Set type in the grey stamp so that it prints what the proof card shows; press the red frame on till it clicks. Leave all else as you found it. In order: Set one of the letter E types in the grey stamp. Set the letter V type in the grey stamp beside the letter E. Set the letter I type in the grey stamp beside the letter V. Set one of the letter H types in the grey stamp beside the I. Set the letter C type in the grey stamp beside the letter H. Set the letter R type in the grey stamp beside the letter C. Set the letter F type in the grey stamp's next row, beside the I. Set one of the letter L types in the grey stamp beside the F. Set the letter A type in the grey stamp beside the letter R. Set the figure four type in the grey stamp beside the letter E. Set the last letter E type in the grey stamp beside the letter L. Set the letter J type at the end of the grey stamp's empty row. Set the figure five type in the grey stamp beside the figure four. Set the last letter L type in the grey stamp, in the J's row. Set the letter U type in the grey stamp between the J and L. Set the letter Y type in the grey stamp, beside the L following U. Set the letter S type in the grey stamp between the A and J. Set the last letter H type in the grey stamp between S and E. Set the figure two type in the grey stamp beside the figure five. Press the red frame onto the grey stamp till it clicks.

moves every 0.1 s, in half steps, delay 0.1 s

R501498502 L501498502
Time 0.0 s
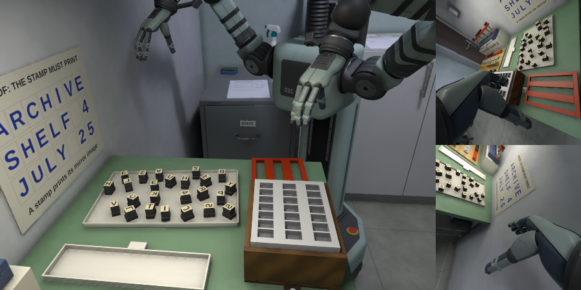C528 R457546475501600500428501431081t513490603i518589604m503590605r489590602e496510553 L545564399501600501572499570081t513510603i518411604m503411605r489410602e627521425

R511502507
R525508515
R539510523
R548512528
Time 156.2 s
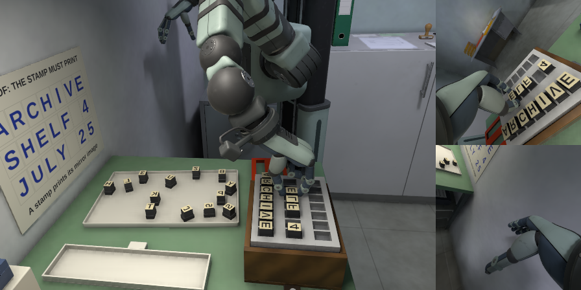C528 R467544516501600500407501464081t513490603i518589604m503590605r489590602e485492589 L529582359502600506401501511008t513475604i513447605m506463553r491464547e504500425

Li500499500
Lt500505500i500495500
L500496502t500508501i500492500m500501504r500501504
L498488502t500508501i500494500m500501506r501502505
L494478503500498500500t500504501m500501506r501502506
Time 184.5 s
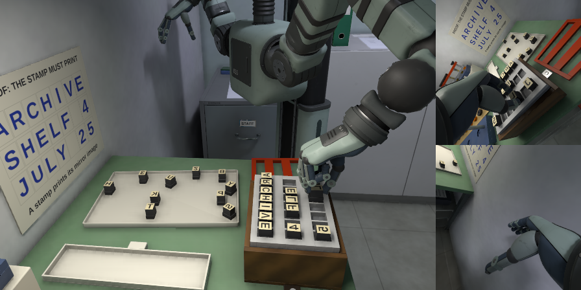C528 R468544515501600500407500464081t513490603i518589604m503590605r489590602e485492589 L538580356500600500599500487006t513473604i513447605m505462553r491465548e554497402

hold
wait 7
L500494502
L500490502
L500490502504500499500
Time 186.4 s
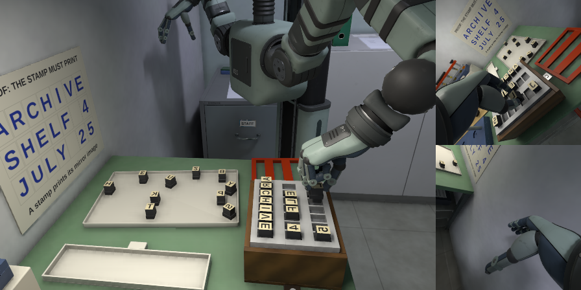C528 R467544516501600500407500464081t513490603i518589604m503590605r489590602e485492589 L538579356500600507599501486006t514473604i513447605m505462553r491465548e558499401

hold
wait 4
L501502504492500501500
L501508506486500501500
L501508506488500500500
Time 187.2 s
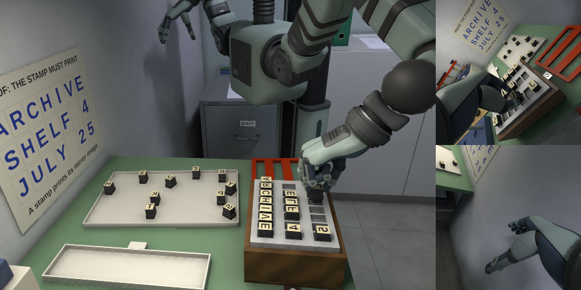C528 R468543515501600500407500464081t513490603i518589604m503590605r489590602e485492589 L538580356500600504599501487006t514473604i513447605m505462553r491465548e557499401

L501508504
L500508502
L502508502
L502506502
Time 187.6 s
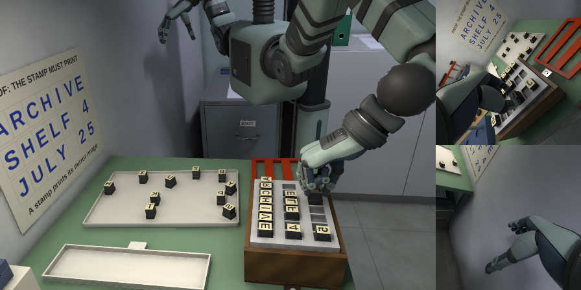C528 R467544515501600500407500464081t513490603i518589604m503590605r489590602e485492589 L538582356500600500599500487006t514473604i513447605m505462553r491465548e554498401

L500506502
hold
hold
hold
L500506502t502482493i502517494
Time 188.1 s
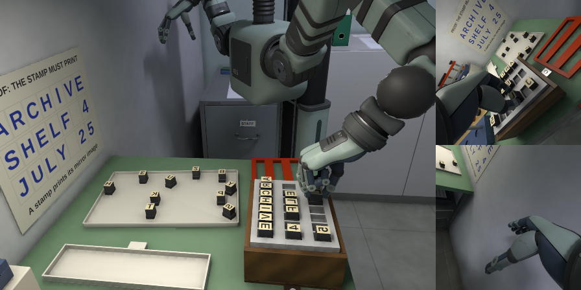C528 R468544516501600500407500464081t513490603i518589604m503590605r489590602e485492589 L538582356500600500599500486006t514473604i513447605m505462553r491465548e554499401

L500510502t503474488i504525489
L500514502t503474488
L500516502r500499499
L500520502502500500500
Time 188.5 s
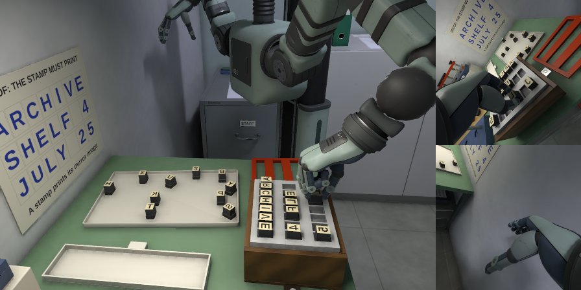C528 R468543516501600500407500464081t513490603i518589604m503590605r489590602e485492589 L538583356500600499599500486005t513472604i513448605m505463553r491464548e554499401

L500522502
L500518502
L500516502
hold
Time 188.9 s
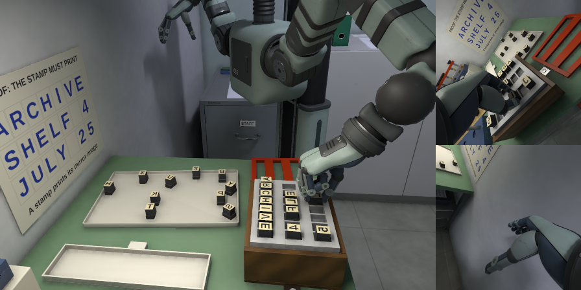C528 R468543516501600500407500464081t513490603i518589604m503590605r489590602e485492589 L538585356500600499599500486005t513472604i513448605m505463553r491464547e553500400

Li505525488
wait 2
L502508502t501486496i502513496
L502504502500500500500t500499500i500499500
L502502502t500501500
Li500499500
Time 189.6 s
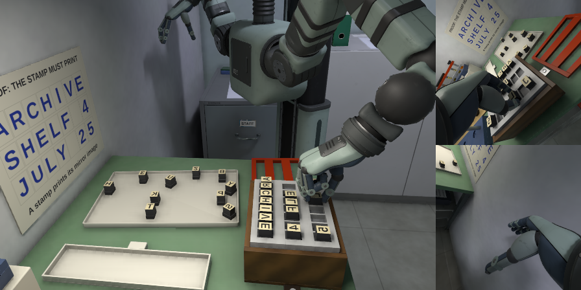C528 R468544516501600500407500464081t513490603i518589604m503590605r489590602e485492589 L538585356500600499599500486006t513474604i513447605m505463553r491464547e553500400

L500500502
L500498502t500501500i500499500
L503488504t500505500i500495500
L501476504t500510500i500491500m500501504r500501504
L497464507500502500500t500508500i500493500m500501506
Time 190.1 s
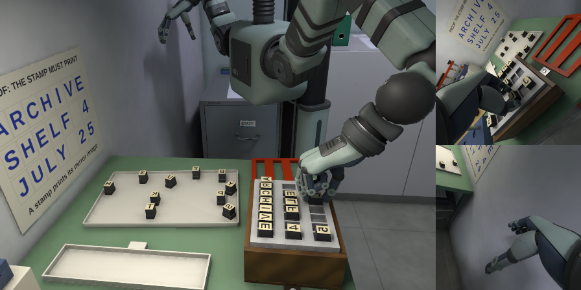C528 R467543515501600500407500464081t513490603i518589604m503590605r489590602e485492589 L538584356500600500599500486010t513476604i513444605m505463553r491464547e553499400

L490460510500508500500t500504500i500497500m500501506r500501504
L475472519500522500500m500500505r500501504
L456488528500536500500r500501504
L438496540500552500500r500501504e471500499
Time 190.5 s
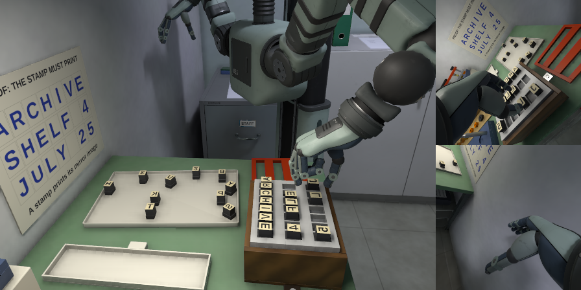C528 R468543516501600500407500464081t513490603i518589604m503590605r489590602e485492589 L535577358500600500598500479020t513484604i513438605m505464560r491465552e553496403

L424498550500564500500m500500501e465498500
L417500556500570500500e464500501
L415498556500570500500e460502501
L415498556500570500500e453506500
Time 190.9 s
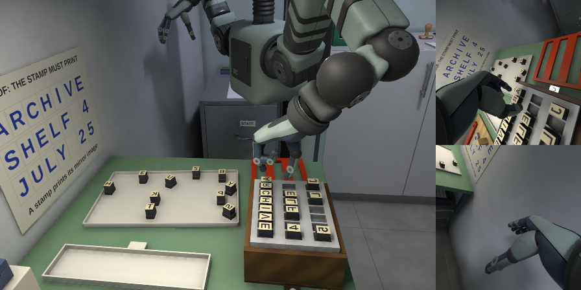C528 R467543515501600500407500464081t513490603i518589604m503590605r489590602e485492589 L520577368500600500579500439020t513484604i513438605m505464562r491466556e546496403

L413498557500572500500e453510498
L415500556500572500500e449514497
L415502556500572500500e447518497
L413510557500570500500e440524497
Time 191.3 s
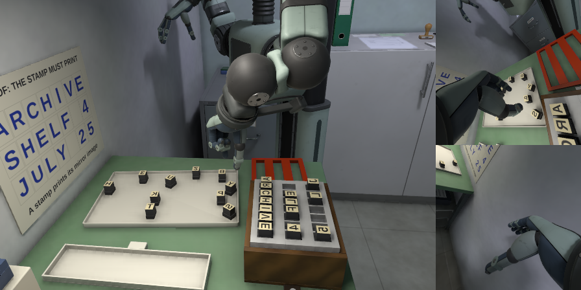C528 R467544516501600500407500464081t513490603i518589604m503590605r489590602e485492589 L501577379500600500537500407020t513484604i513438605m505464562r491466556e535498403

L413520557500570500500
L415538556500570500500
L416554554500568502500
L429558547500558502500e416548517
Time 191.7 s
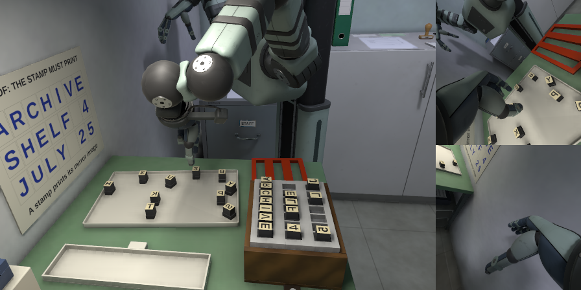C528 R468543516501600500407500464081t513490603i518589604m503590605r489590602e485492589 L482581391500600500485500401020t513484604i513438605m505464562r491466556e520505403

L446554538500546500500
L468540526500528500500
L484524513500514502500
L495510505498506502500
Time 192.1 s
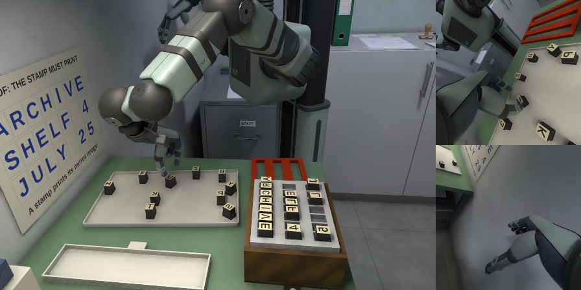C528 R467544516501600500407501464081t513490603i518589604m503590605r489590602e485492589 L470593399501600500452501412020t513484604i513438605m505464562r491466556e505514406

hold
hold
hold
hold
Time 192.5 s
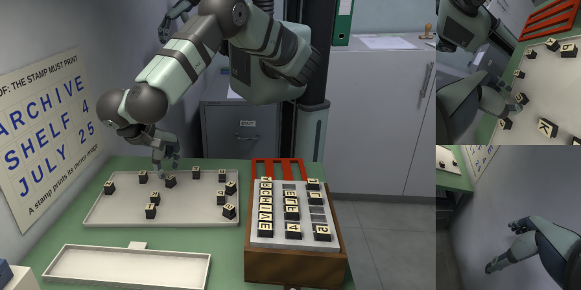C528 R467544516501600500407500464081t513490603i518589604m503590605r489590602e485492589 L469594399500600500450500414020t513484604i513438605m505464562r491466556e503515407

hold
L504498499
hold
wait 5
L503508504t500497500i500502500
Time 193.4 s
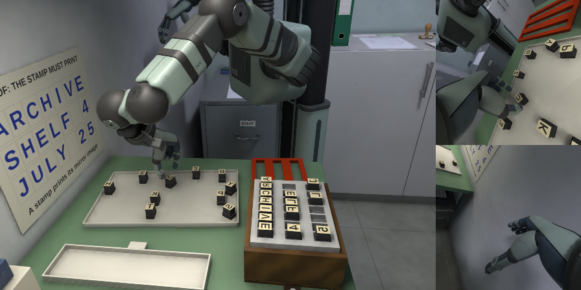C528 R467544516501600500407500464081t513490603i518589604m503590605r489590602e485492589 L469594399500600500450500414020t513484604i513438605m505464562r491466556e503515407

L503518504t500494500i500506500
L503524504t500491500i500509500
L503522504t499490500i500510500
L501514504t500498500i500502500
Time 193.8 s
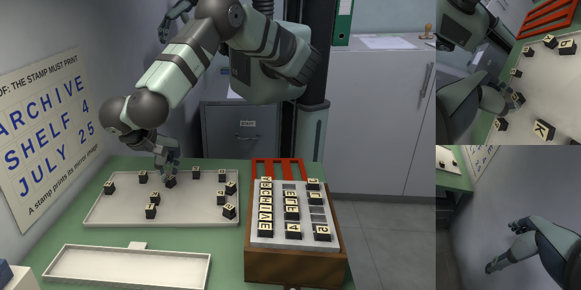C528 R467544516501600500407500464081t513490603i518589604m503590605r489590602e485492589 L469598399500600500450500414010t513477604i513445605m505464562r491466556e501517408

L502504502t501495499i501505499m500500498r500500498
Lt501491497i502509497m500500497
Lr500500497
Lt501490497i501509497m500500497
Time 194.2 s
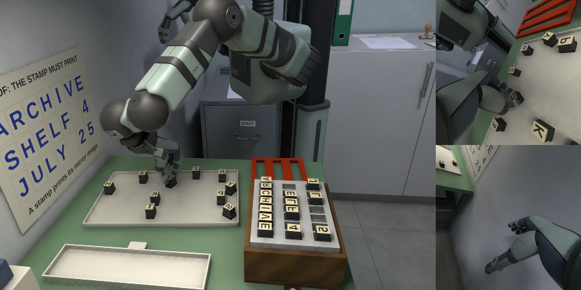C528 R467544516501600500407500464081t513490603i518589604m503590605r489590602e485492589 L469599399500600500450499414006t513474604i514447605m505464560r491466554e500517408

L502498502r500500498
L502488502m500500497r500500498
L502472500r500500498
L508446499500496500500
L515424495500488500500m500500498r500499498
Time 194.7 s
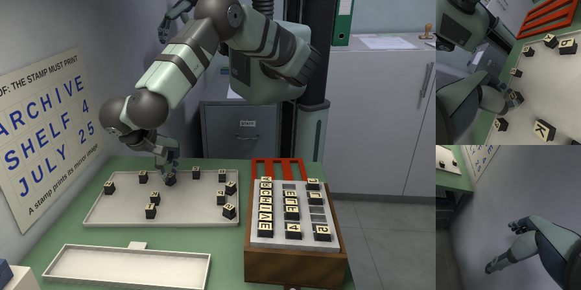C528 R467544516501600500407501464081t513490603i518589604m503590605r489590602e485492589 L469597399500600500450500414006t513474604i513448605m505464556r491466551e501516408

L536416483500474500500
L554418472500458500500
L574436462500442500500m500499498r500499498
L587460456500432500500
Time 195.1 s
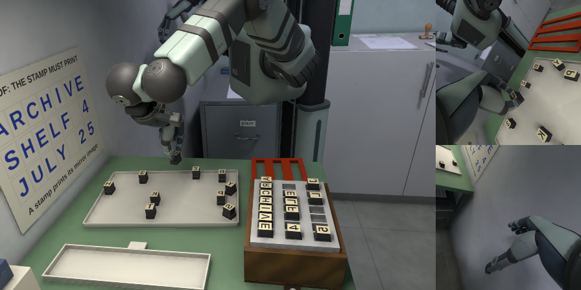C528 R467544516501600500407501464081t513490603i518589604m503590605r489590602e485492589 L476580395500600500467500406006t513474604i513448605m506464554r491465549e516506404

L593482453502426500500
L593494453502424500500
L593498451500426500500
L593498451498426500500
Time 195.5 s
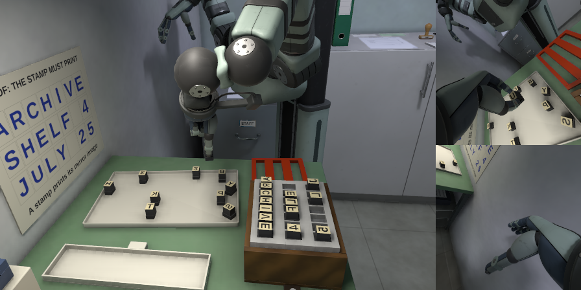C528 R468543516501600500407500464081t513490603i518589604m503590605r489590602e485492589 L492575387500600501512501401006t513474604i513448605m506463553r491464547e534497404

L593498453500426500500e547486512
L593498453500426500500e536490508
L591498453500426500500e534494506
L591498453500426500500e538494507
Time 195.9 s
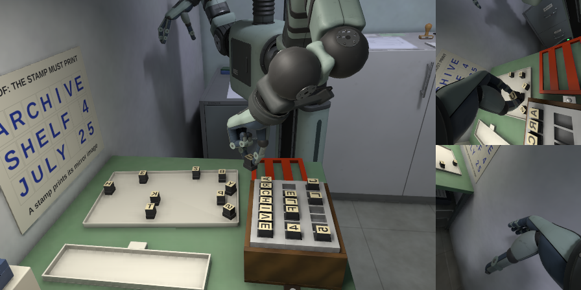C528 R468543516501600500407500464081t513490603i518589604m503590605r489590602e485492589 L515575375500600501568501427006t513474604i513448605m506463553r491464547e545494406

L587498456500430500500e531498504
L580498459500436500500e527498503
L563500468500450498500
L543502480500466498500
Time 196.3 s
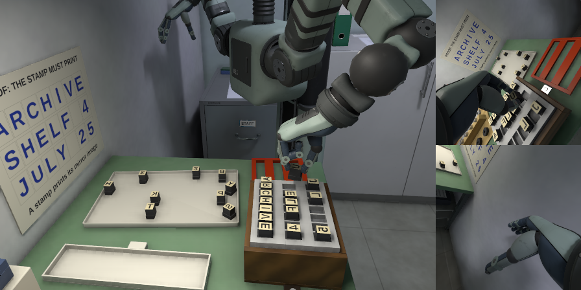C528 R468543516501600500407500464081t513490603i518589604m503590605r489590602e485492589 L533575365499600501596501471006t513474604i513448605m506463553r491464547e553493407

L521510492500482500500
L508518499
L502520500
L500514502498500498500
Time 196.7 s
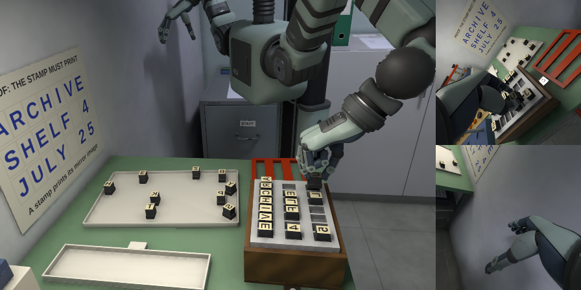C528 R468544516501600500407500464081t513490603i518589604m503590605r489590602e485492589 L539578362500600501599501487006t513474604i513448605m506463553r491464547e555494407

L501506504
L501500504
hold
hold
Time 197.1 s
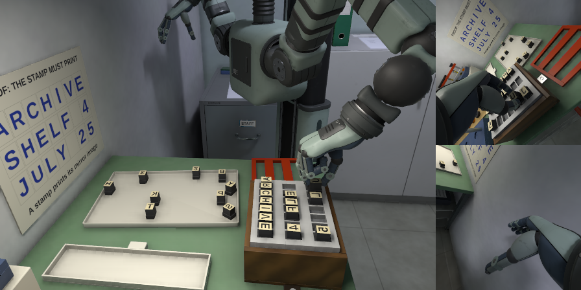C528 R467544516501600500407501464081t513490603i518589604m503590605r489590602e485492589 L539580362500600500599500487006t513474604i513448605m506463553r491464547e554494406

hold
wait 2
L499498504
hold
hold
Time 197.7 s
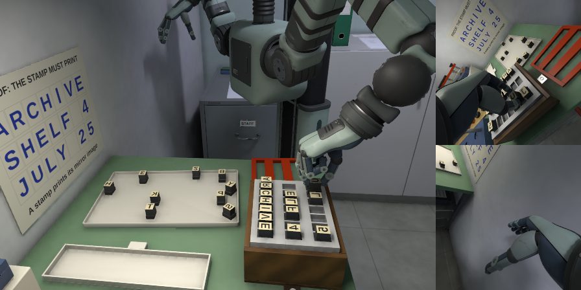C528 R468544515501600500407500464081t513490603i518589604m503590605r489590602e485492589 L539580362500600500599500487006t513474604i513448605m506463553r491464547e554494406

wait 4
L502500502502500500500e493506493
L502502500504500497500e488510488
Le486510490
L500502502
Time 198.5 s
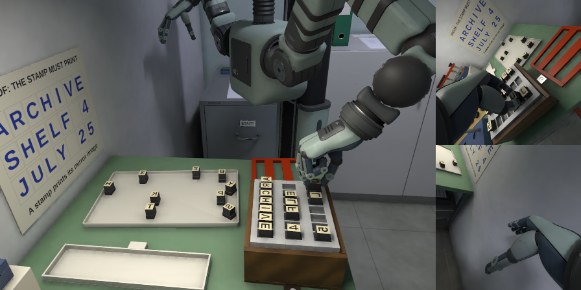C528 R468544516501600500407500464081t513490603i518589604m503590605r489590602e485492589 L539580362501600501599499487006t513474604i513448605m506463553r491464547e552495405

L501504504
L501506504
L503506504
L502506502
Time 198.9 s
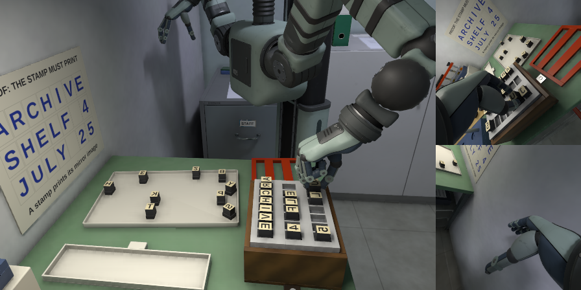C528 R467544516501600500407501464081t513490603i518589604m503590605r489590602e485492589 L539581362502600502599499487006t513474604i513448605m506463553r491464547e551496404

L500504502
hold
hold
L500504502t502483495i503515495m500500501
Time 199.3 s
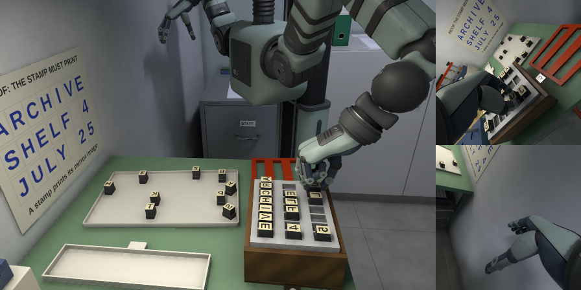C528 R468544516501600500407500464081t513490603i518589604m503590605r489590602e485492589 L539582362502600501599499487006t513474604i513448605m506463553r491464547e551496403

L501508504t503475490i504523490
L501512504i504524489
L503514504t503475489m500500499
L502516502
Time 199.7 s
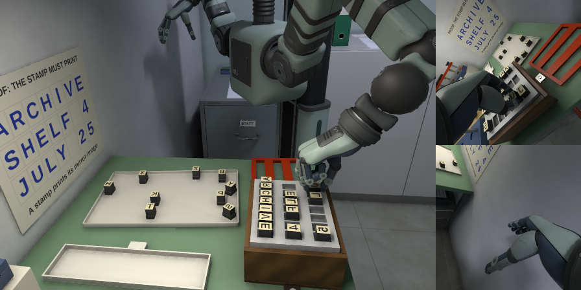C528 R468544516501600500407500464081t513490603i518589604m503590605r489590602e485492589 L539583362502600501599499487005t513473604i514448605m506463554r491464547e551497403

L500518502
L500514502
L500514502
hold
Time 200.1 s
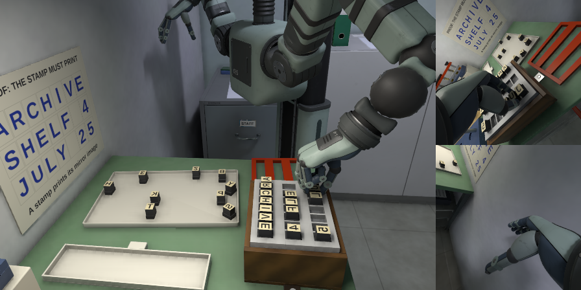C528 R468543516501600500407500464081t513490603i518589604m503590605r489590602e485492589 L539584362501600501599499487005t512473603i513448604m506463552r491464547e551497402

hold
L500508502t502487496i502512496
L502502502500500500500t500499500i500501500
L502500502t500501500i500499500
hold
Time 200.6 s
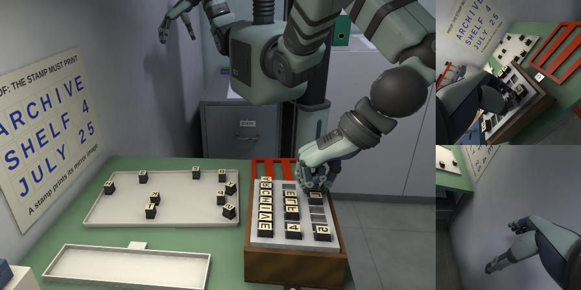C528 R468544516501600500407500464081t513490603i518589604m503590605r489590602e485493589 L539584362501600501599499487007t512474604i513447605m506463552r491464547e551497403

L501500504i500500499
L501498504t500501500i500499500
L500488502t500505500i500495500m500500501
L501478504500502502500t501509500i500491501m500501505r500501504
L496466509500510500500i500493501
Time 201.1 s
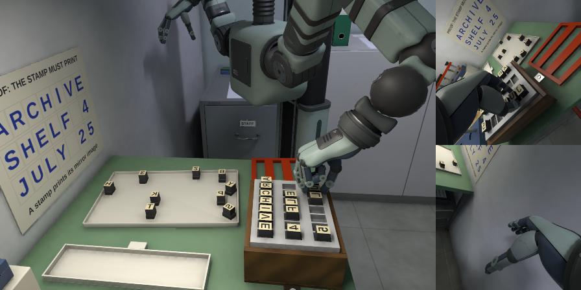C528 R467543515501600500407500464081t513490603i518589604m503590605r489590602e485492589 L539584362501600501599499487011t512477604i513444605m506463553r491464547e551497403

L490462512500520500500t500504501i499497501m500500505r500501505
L479472520498536500500m500500505r500501504
L472486525498550500500m500500504r500501504
L465496531500560500500m500500503e493504493
